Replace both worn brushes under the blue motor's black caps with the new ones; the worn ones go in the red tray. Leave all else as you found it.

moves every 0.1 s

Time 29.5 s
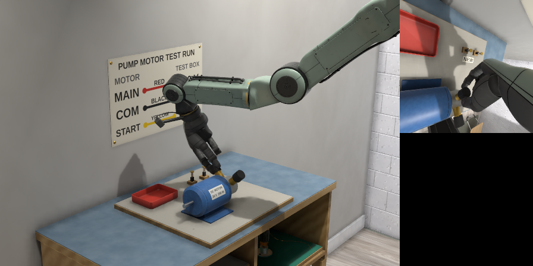C517 R510654660553571454501554584008t510537648i529574650m508553591r487548582e561582628

Rt502522497i500481494
Ri498481494
Rt497503500i503498500
Rt497499500i504501500
Rt496498500i504503500
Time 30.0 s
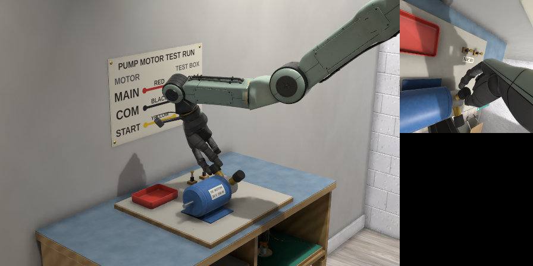C517 R510653660553571454501554584002t502541649i537570650m508553591r487548582e561582628

Rt500496500i501504500
Rt506493500i494508500
Rt514491500i487509500
Rt516492500i484507500
Rt512498500i489501500
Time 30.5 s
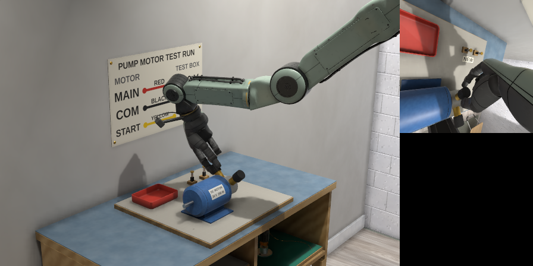C517 R511654660553571454501554584015t511533649i529580650m508553591r487548582e561582628

Rt506508498i495491498
Rt503517497i500483497
Rt502519496i502482496
Rt498518495i503482495
Rt497518495i504482494
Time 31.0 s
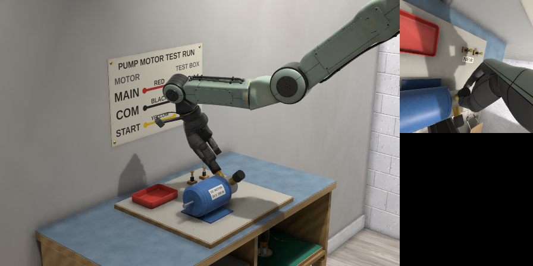C517 R510654660553571454501554584011t519535649i521577650m508553591r487548582e561582628

Ri505482494
Rt498519495i505481494
Rt499521496i504481495
Rt500521496i503481494
Rt502522496i502481494
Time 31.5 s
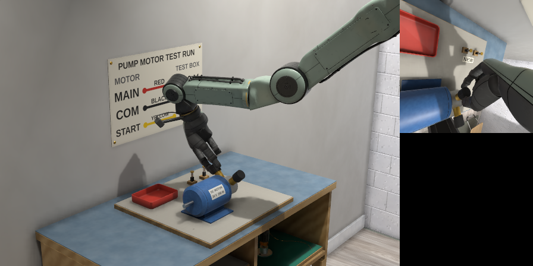C517 R510654660553571454501554584007t509538648i530574650m508553591r487548582e561582628

Rt504521497i500481494
Rt505520497i497481494
Rt497501500i503500500
Rt496498500i504503500
Rt498496500i503504500
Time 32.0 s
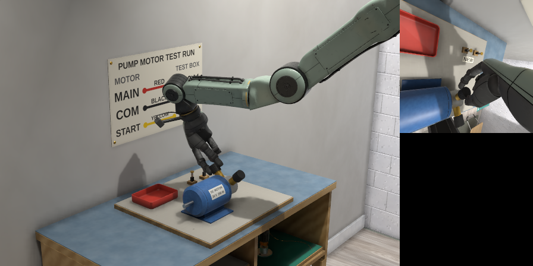C517 R510654660553571454501554584001t501541648i538570650m508553591r487548582e561582628

Rt503493500i497507500
Rt511491500i489508500
Rt516492500i485508500
Rt514496500i487503500
Rt508504499i493496499
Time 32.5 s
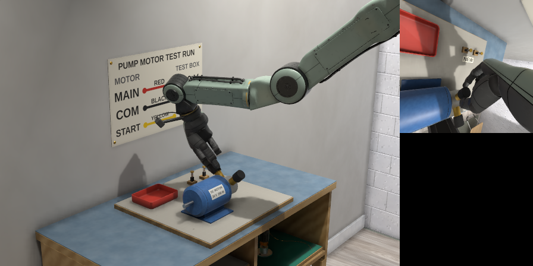C517 R511654660553571454501554584016t515532649i526581650m508553591r487548582e561582628

Rt504513497i499486497
Rt503519496i502482496
Rt498518496i502482496
Ri503482495
Rt498518495i504482494
Rt498519495i505482494
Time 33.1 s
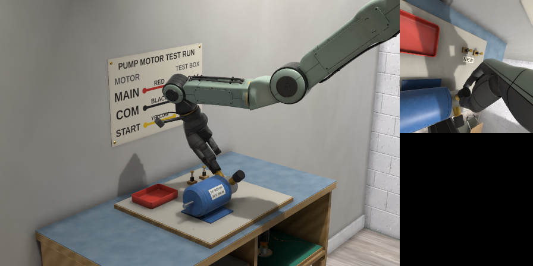C517 R510654660553571454501554584011t516535648i523576650m508553591r487548582e561582628

Rt498520495i504481494
Rt499521496i503481494
Rt501522496i502481494
Rt503522497i500481494
Ri498481494
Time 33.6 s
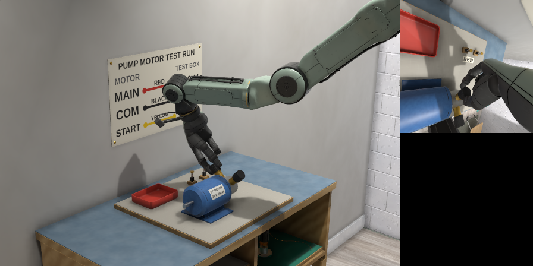C517 R510654660553571454501554584003t505540648i533571650m508553591r487548582e561582628

Rt497502500i503498500
Rt496499500i505501500
Rt496498500i504502500
Rt501495500i500505500
Rt508492500i492508500
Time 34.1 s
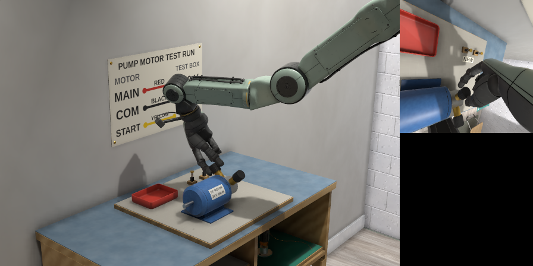C517 R511654660553571454501554584004t501539648i539572650m508553591r487548582e561582628

Rt515491500i486509500
Rt516493500i485506500
Rt511500500i491499500
Rt506510498i497490498
Rt503518496i501482496
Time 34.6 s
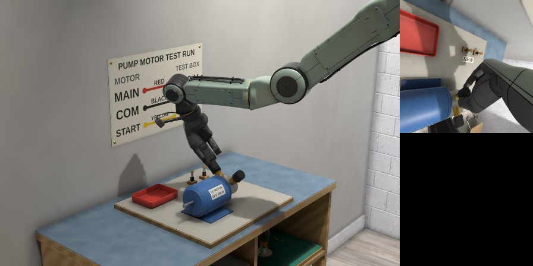C517 R511654660553571454501554584013t520533648i522578650m508553591r487548582e561582628

Rt498518495i502482495
Ri503482495
Rt498518496
Rt498519496i504482495
Rt498520496i505482495
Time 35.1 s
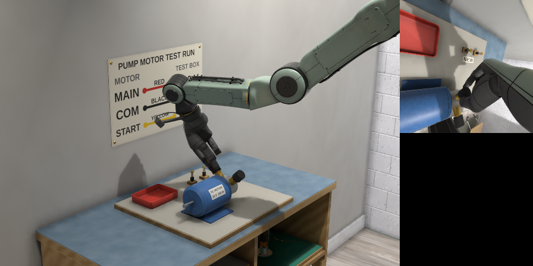C517 R510654660553571454501554584011t516535649i523576650m508553591r487548582e561582628

Rt498521495i504481494
Rt500522496i503480494
Rt502522496i501480494
Ri499481494
Rt497503500i503498500
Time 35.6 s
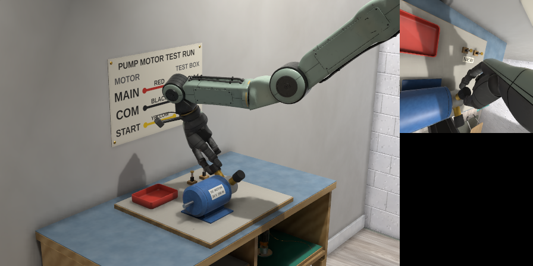C517 R510653660553571454501554584002t505541648i535570650m508553591r487548582e561582628

Rt496500500i503500500
Rt495499500i504502500
Rt498498500i502503500
Rt505494500i496507500
Rt513491500i488509500
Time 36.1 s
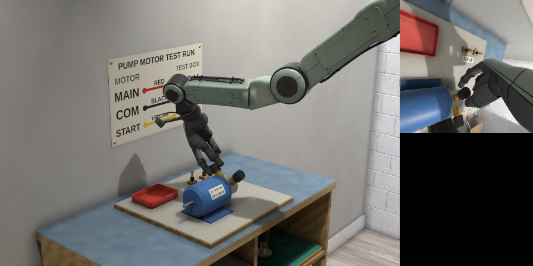C517 R511654660553571454501554584006t502538649i538574650m508553591r487548582e561582628

Rt516492500i484508500
Rt513496500i488502500
Rt507506499i494493499
Rt504515497i500484497
Rt502519495i502482495
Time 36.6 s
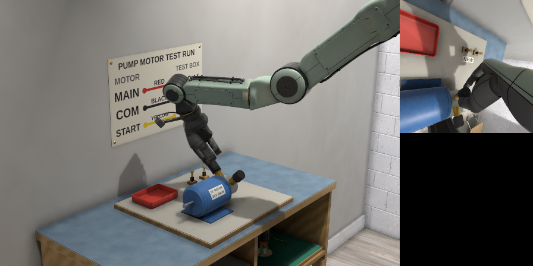C517 R511654660553571454501554584012t519534649i521577650m508553591r487548582e561582628

Rt498518496i503482495
Rt497518495
Rt497518495i504482494
Rt498519495i504481494
Rt499520496i504481494
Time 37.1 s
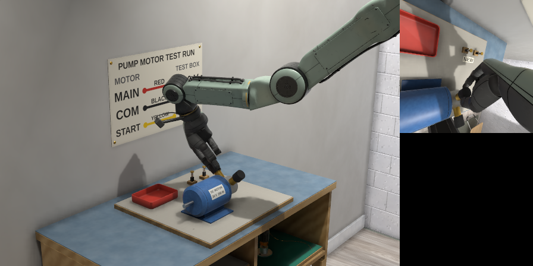C517 R510654660553571454501554584010t513536648i525576650m508553591r487548582e561582628

Rt500521496i504481494
Rt502522496i503481494
Rt503521497i500481495
Rt505520497i497481494
Rt497501500i503499500
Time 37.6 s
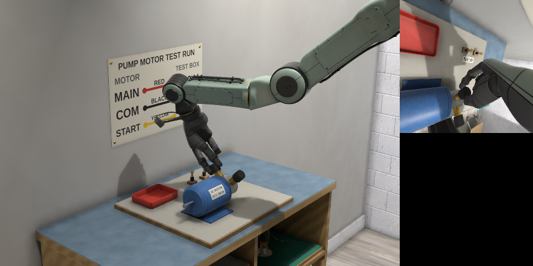C517 R510653660553571454501554584001t504542649i535570650m508553591r487548582e561582628

Rt496499500i505501500
Rt497497500i504503500
Rt502495500i499506500
Rt510491500i491509500
Rt515491500i485508500
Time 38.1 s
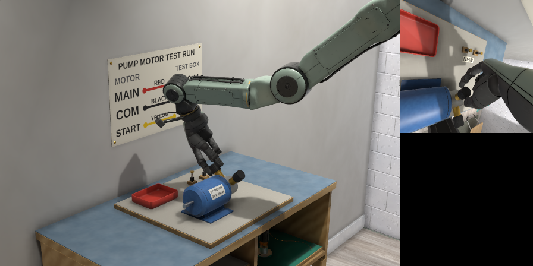C517 R511654660553571454501554584010t505536649i535576650m508553591r487548582e561582628

Rt514494500i485505500
Rt509502499i491497499
Rt505512498i498488498
Rt503518496i502482496
Rt499518496i503482495
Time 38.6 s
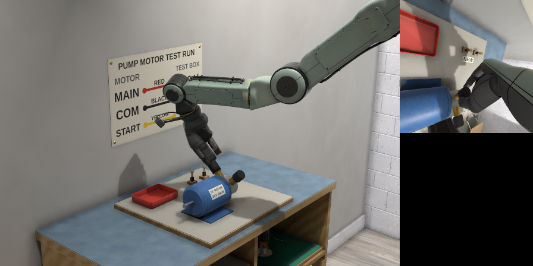C517 R511654660553571454501554584012t519534648i521577650m508553591r487548582e561582628

Rt498517496i503482495
Rt498518495i504482494
Rt498519495i504482494
Rt498520496i504481494
Rt499521496i503481494
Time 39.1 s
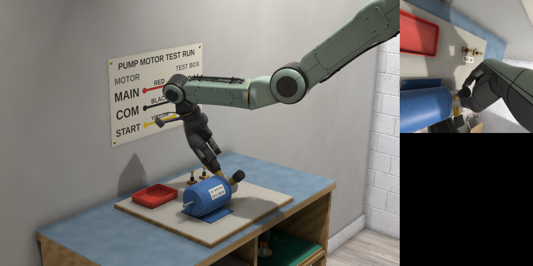C517 R510654660553571454501554584009t513536648i526576650m508553591r487548582e561582628

Rt500522496i502480494
Rt502522496i501480494
Rt504521497i499480494
Rt498502500i504497500
Rt497499500i504501500
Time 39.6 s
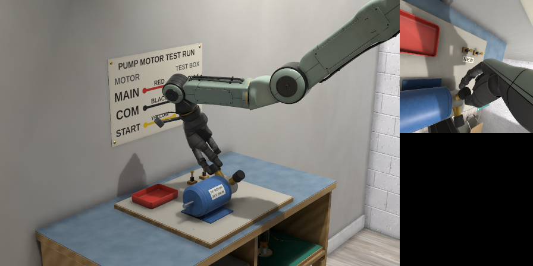C517 R510653660553571454501554584000t503542648i536570650m508553591r487548582e561582628

Rt496498500i504503500
Rt499496500i500504500
Rt507492500i494508500
Rt514491500i487509500
Rt517492500i485507500
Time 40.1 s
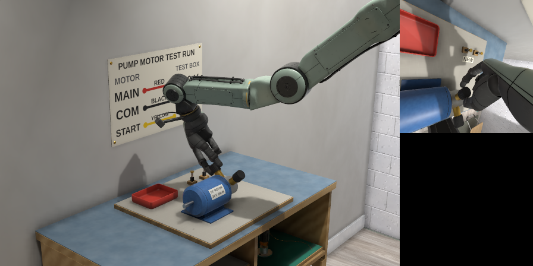C517 R511654660553571454501554584013t508534649i532579650m508553591r487548582e561582628

Rt512498500i489501500
Rt506508498i495491498
Rt503517497i501483496
Rt502519496i502482496
Rt498517496i503482495
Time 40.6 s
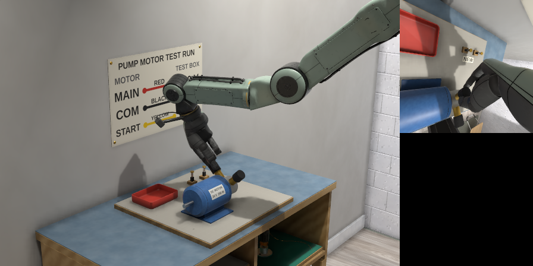C517 R510654660553571454501554584011t520535649i521577650m508553591r487548582e561582628

Rt497517496
Rt497518495i505482494
Rt497519495i505481494
Rt498521495i504481494
Rt500521496i503481494
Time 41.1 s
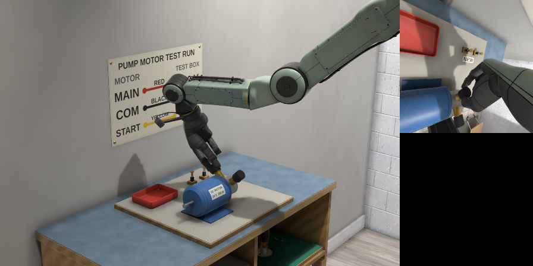C517 R510654660553571454501554584008t510537648i529575650m508553591r487548582e561582628

Rt502522497i502480495
Rt503522497
Ri497482494
Rt497501500i503500500
Rt496498500i505503500
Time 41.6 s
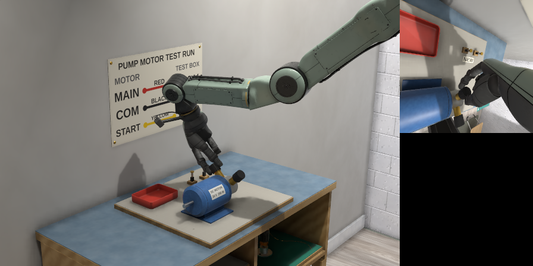C517 R510653660553571454501554584001t502541649i537570650m508553591r487548582e561582628

Rt497496500i503504500
Rt503494500i497507500
Rt511491500i489509500
Rt516491500i484508500
Rt514495500i487503500
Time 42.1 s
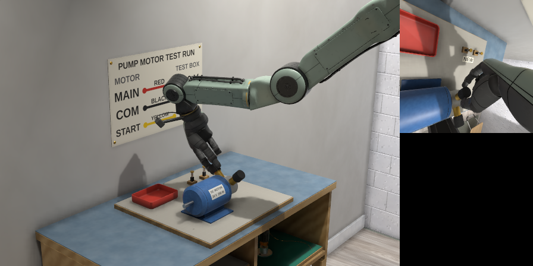C517 R511654660553571454501554584015t512532649i528580650m508553591r487548582e561582628

Rt508504499i493495499
Rt504514497i499486497
Rt503519496i502482496
Rt498518496i502482495
Ri503482495
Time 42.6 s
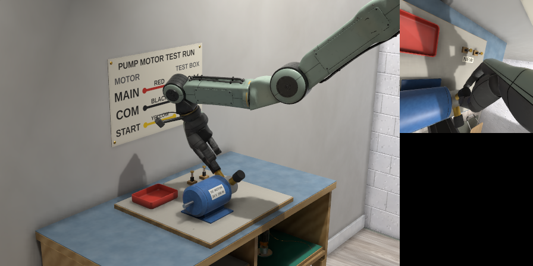C517 R510654660553571454501554584011t518535649i521577650m508553591r487548582e561582628

Rt497518495i504482494
Rt498519495i505482494
Rt499520495i505481494
Rt500521496i504481494
Rt501521496i502481494
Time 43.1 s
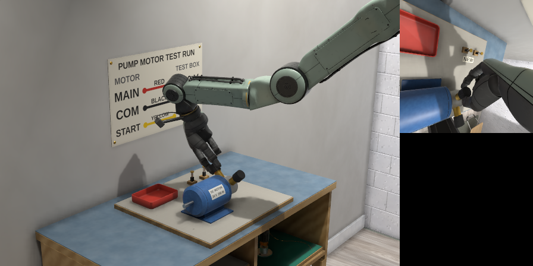C517 R510654660553571454501554584006t509538648i531574650m508553591r487548582e561582628

Rt503521497i500481494
Rt505521497i498481494
Rt497502500i503498500
Rt496499500i504501500
Rt496498500i504503500
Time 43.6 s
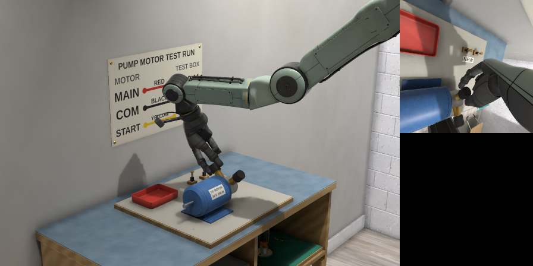C517 R510653660553571454501554584002t502541648i537570650m508553591r487548582e561582628

Rt501495500i500505500
Rt508492500i492508500
Rt515491500i486508500
Rt516493500i485506500
Rt511500499i491499499
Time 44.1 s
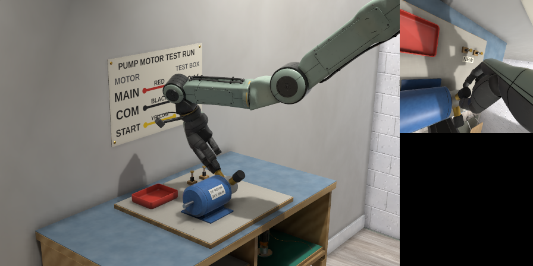C517 R510654660553571454501554584017t517531649i523581650m508553591r487548582e561582628

Rt505510498i497490498
Rt503518496i501483496
Rt498518496i502482496
hold
Rt498518496i504482495
Rt498519495
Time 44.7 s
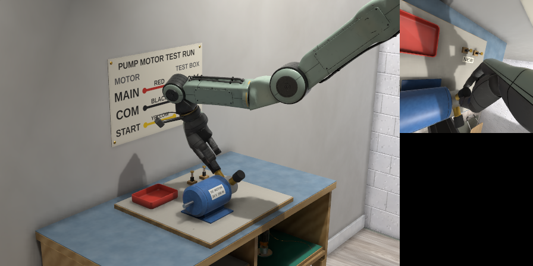C517 R510654660553571454501554584011t517535648i522576650m508553591r487548582e561582628

Rt498520495i505481494
Rt498521496i504481494
Rt499522496i503480494
Rt501522496i500480494
Rt504521497
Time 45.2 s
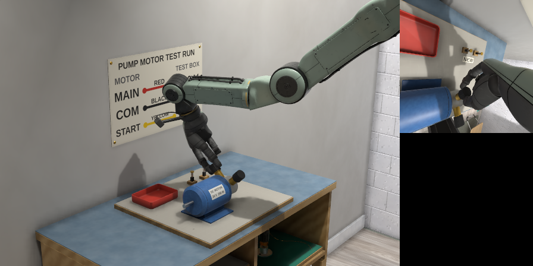C517 R510653660553571454501554584003t506540648i533571650m508553591r487548582e561582628

Rt497503500i503498500
Rt497500500i505500500
Rt496498500i505502500
Rt499497500i502503500
Rt505493500i495507500
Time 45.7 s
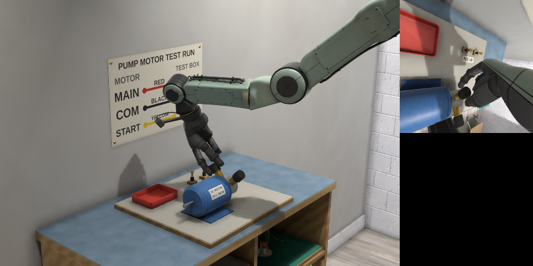C517 R511654660553571454501554584004t500539649i539572650m508553591r487548582e561582628

Rt513491500i488509500
Rt516492500i484507500
Rt513497500i488502500
Rt507506499i495493499
Rt503515497i500485497
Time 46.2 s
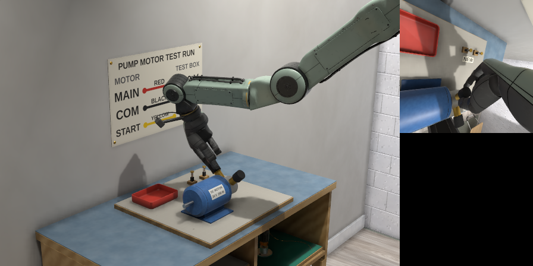C517 R511654660553571454501554584017t519531649i522580650m508553591r487548582e561582628

Rt502519495i502482495
Rt498518496i503482495
hold
Rt497518495i504482494
Rt498519495i504482494
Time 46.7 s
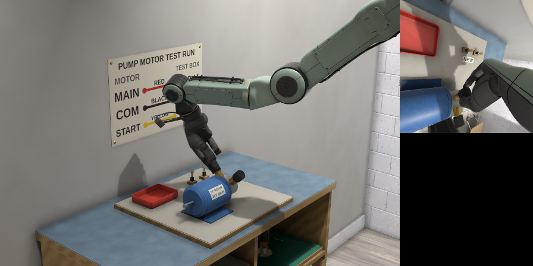C517 R510654660553571454501554584010t516535649i523576650m508553591r487548582e561582628

Rt498520496i504481494
Rt500521496i504481494
Rt501522496i502480494
Rt503521497
Rt505520497i497481494
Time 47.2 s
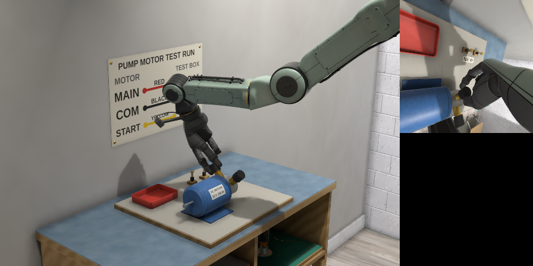C517 R510654660553571454501554584002t505541648i534571650m508553591r487548582e561582628

Rt497501500i503499500
Rt496498500i505502500
Rt497497500i503504500
Rt502495500i499506500
Rt510492500i491508500
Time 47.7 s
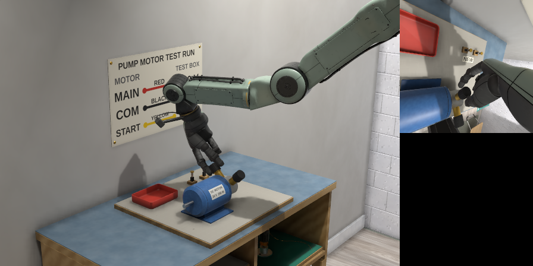C517 R511654660553571454501554584004t500540649i539572650m508553591r487548582e561582628

Rt515491500i485508500
Rt515493500i486505500
Rt509502499i491498499
Rt505512498i498488498
Rt502519496i501482496
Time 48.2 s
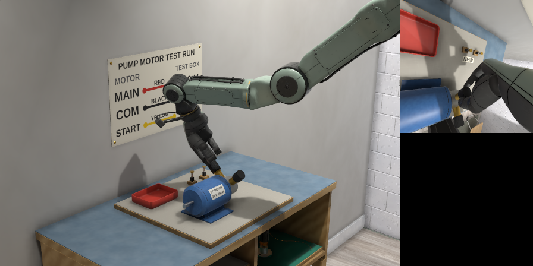C517 R511654660553571454501554584013t519534648i521578649m508553591r487548582e561582628

Rt498518496i502482496
Ri503482495
hold
hold
Rt500518495i504482494
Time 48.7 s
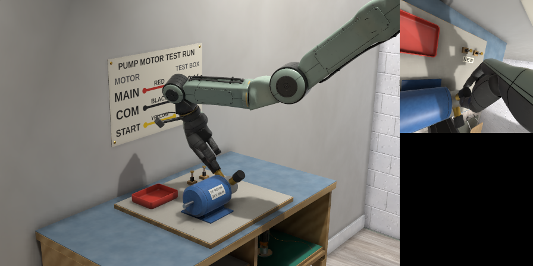C517 R510654660553571454501554584011t516535649i522576650m508553591r487548582e561582628

hold
Rt500519495
Ri502483494
hold
Rt506516497i500485496
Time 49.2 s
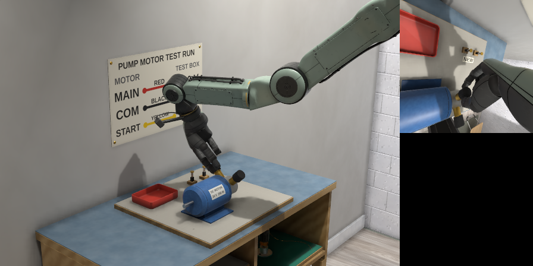C517 R510654660553571454501554584009t511536648i527575650m508553591r487548582e561582628

Rt504508499i500493498
Rt501498500i501502499
Rt500495500i502505500
Rt501495500i499505500
Rt504496500i497504500
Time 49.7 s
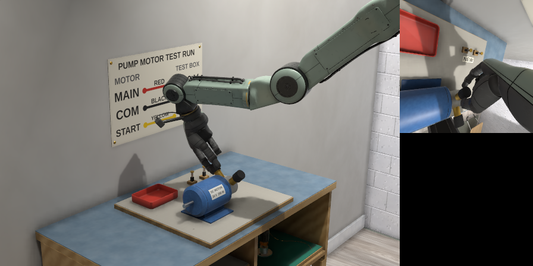C517 R511654660553571454501554584016t512532648i528580650m508553591r487548582e561582628

Rt506498500i494502500
Rt506499500i494501500
Rt499500500i501500500
Rt501500500i498500500m500499499r500500499
Rt502500500m500499498r500500498
